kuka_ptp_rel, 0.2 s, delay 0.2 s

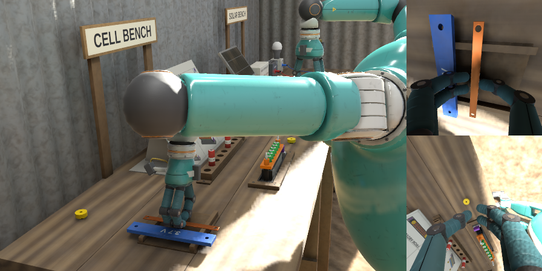R joints 124 103 -89 121 -68 92 50, 380 -343 1043, 0 0 -100, -99 11 0, 8, tips 0 -13 146, 12 12 147, -12 12 147. L joints 95 84 -86 126 -93 83 -11, 382 314 864, -6 20 -98, 27 -94 -21, 15, tips 0 16 130, 12 -16 131, -12 -16 131. Torso joints 437. Base. Camera -141 905 1322, 58 -76 -31, -80 -59 -4

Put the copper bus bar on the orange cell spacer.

R: PTP_REL {A1 -0.01, A2 -0.06, A3 -0.01, A4 -0.06, A5 -0.01, A6 0.00, A7 0.00}
R: GRIP(7.9)
L: PTP_REL {A1 0.02, A2 -0.02, A3 -0.03, A4 -0.07, A5 0.01, A6 -0.02, A7 -0.05}
L: GRIP(3.8)
L: SET_thumb({thumb_x 0.0, thumb_y -1.1, thumb_z -0.2})
L: SET_index({index_x 0.0, index_y 1.2, index_z 0.0})
L: SET_middle({middle_x 0.0, middle_y -0.4, middle_z -0.3})
